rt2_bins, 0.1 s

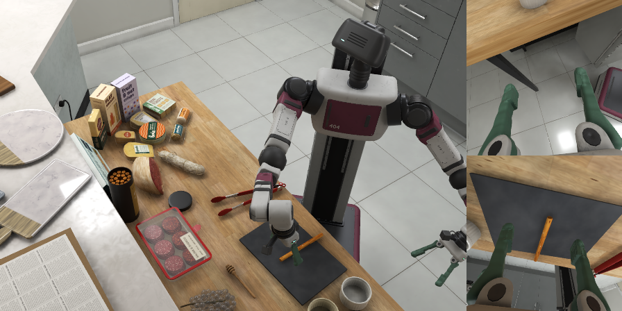R 572 -153 872, -14 14 -98, -70 -72 0, 100. L 503 296 800, 44 -62 -65, -80 -60 3, 100. Camera 1454 -168 2131, -70 -13 -71, -20 98 2

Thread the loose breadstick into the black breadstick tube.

0 128 126 123 128 128 128 102 128 128 128 128 128 128 0
